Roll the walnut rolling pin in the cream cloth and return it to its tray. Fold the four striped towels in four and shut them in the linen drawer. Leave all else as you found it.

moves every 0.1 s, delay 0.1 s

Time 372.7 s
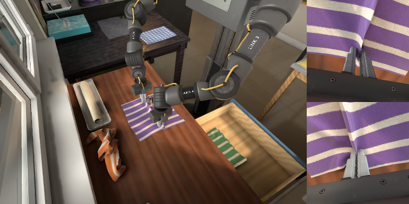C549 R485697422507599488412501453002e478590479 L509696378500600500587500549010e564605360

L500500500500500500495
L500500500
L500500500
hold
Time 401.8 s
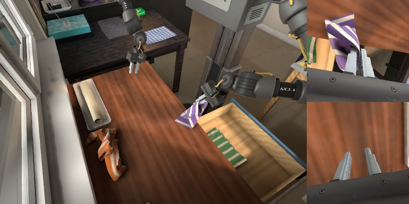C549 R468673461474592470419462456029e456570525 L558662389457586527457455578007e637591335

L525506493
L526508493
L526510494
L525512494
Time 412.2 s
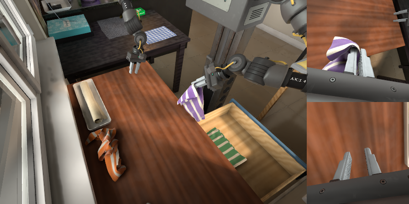C549 R468673461474592470419462456029e456570525 L546638395432570521501472596007e642587334

L477490494487506503500e464493488
L476491496487506504500e468501494
L476491496487506504500e469504497
L475491496486506504500e468506499
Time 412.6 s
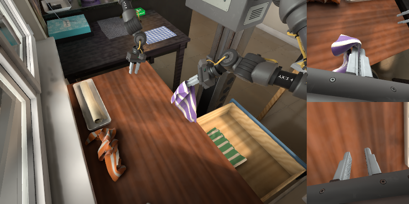C549 R468673461474592470419462456029e456570525 L536634393430570514509490599002e627584328

L473491497486507504500e468506500
L473492498486507504500
L474493498486506504500
L475494497486506504500
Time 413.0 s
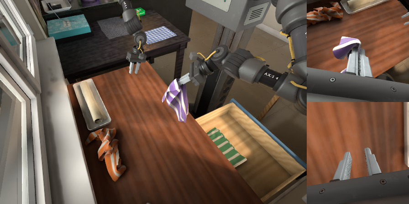C549 R468673461474592470418462456029e456570525 L526631391427568507519510598002e615586328

L476496497486506504500
L477497497486506504500
L478499497485507503500
L478499497485509501500
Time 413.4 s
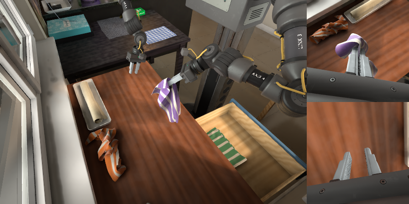C549 R468673461474592470419462456029e456570525 L516629390424565500526530592002e607590330

L476499497485510499500
L475499496485510499500
L475500496484510499500
L476500497484511499500
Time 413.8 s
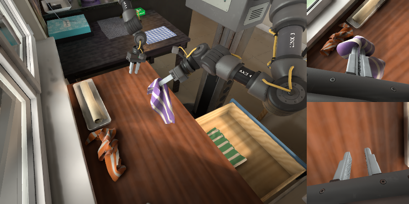C549 R468673461474592470418462456029e456570525 L506629389424565497538548579002e596589331

L477499496484511499500
L477500496484511498500
L479500497484510498500
L479500497485510499500
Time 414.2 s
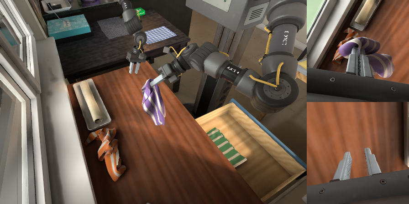C549 R468673461474592470419462456029e456570525 L497629387424565494550563560002e586587333

L482500498486509499500e484494503
L486500498487509499500
L490499498488508499500
L493500499490507499500
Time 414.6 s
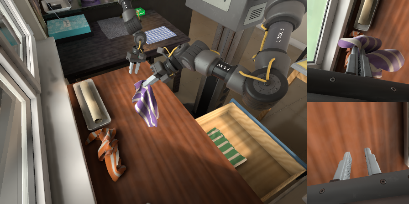C549 R468673461474592470418462456029e456570525 L490629387424565492556571542002e579584334

L496499500493504500500
hold
hold
hold
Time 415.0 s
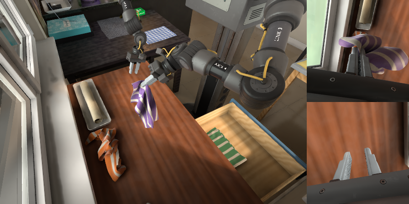C549 R468673461474592470418462456029e456570525 L488629386424565490559574531002e577584335

hold
hold
hold
hold
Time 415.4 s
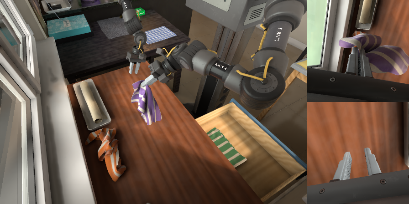C549 R468673461474592470419462456029e456570525 L488629386424564490559574531002e577584335

L500500500500501500500
hold
hold
hold
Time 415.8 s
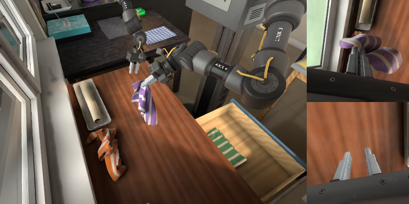C549 R468673461474592470419462456029e456570525 L488629386424565490559574530002e577584334

hold
hold
hold
hold
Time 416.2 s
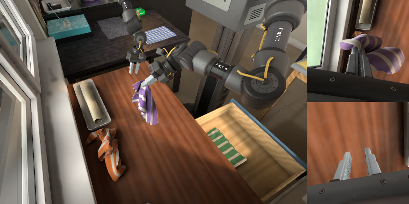C549 R468673461474592470419462456029e456570525 L488629386424565490559574530002e577584334

hold
hold
hold
hold
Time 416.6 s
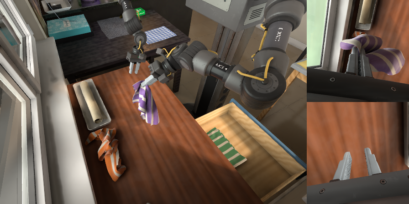C549 R468673461474592470419462456029e456570525 L488629386424565490559574530002e577584334

hold
hold
hold
hold
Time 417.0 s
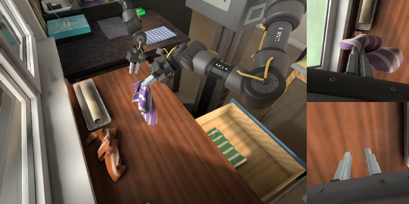C549 R468673461474592470419462456029e456570525 L488629386424565490559574530002e577584334

hold
hold
hold
hold
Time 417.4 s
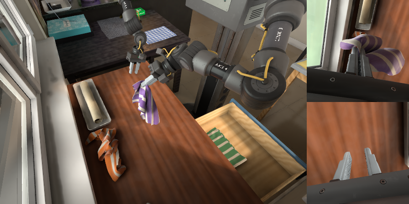C549 R468673461474592470419462456029e456570525 L488629386424565490559574530002e577584334

hold
hold
hold
hold
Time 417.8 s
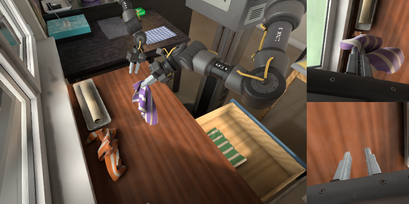C549 R468673461474592470419462456029e456570525 L488629386424565490559574530002e577584334

hold
hold
hold
hold
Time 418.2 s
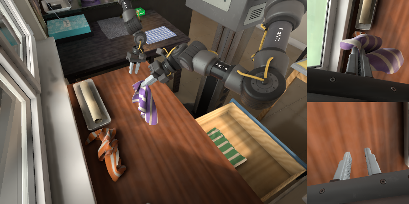C549 R468673461474592470419462456029e456570525 L488629386424565490559574530002e577584334

hold
R500499499498499498500 L500500500500503500500
R500498497497499496503 L500500500500507500500
R500497495496498495500 L500499499500510500500
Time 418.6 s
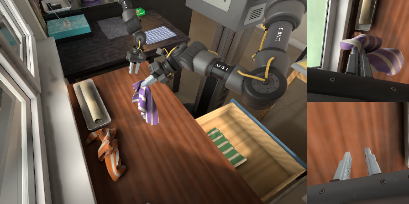C549 R468673461475592469418463456029e456570526 L488629386424565492560574529002e578584334

R500495492495498494500 L501499499500512500500
R500493491494497493500 L501499498500514500500
R499491489494497492500 L501500498500515500500
R500490486493497492500 L500499499500516501500
